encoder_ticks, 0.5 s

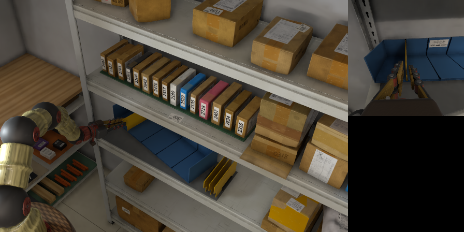R joints -33 61 46 43 57 -54 -26, 830 300 90, 93 -20 -30, -20 -98 0, 15. Torso joints 396. Base. Camera -233 -796 1483, 61 43 -67, 58 -81 0
1670,2742,2569,2541,2694,1435,1757,15,396,0,0,2048

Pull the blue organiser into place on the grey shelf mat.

1683,2687,2633,2573,2509,1470,1849,42,396,0,0,2048
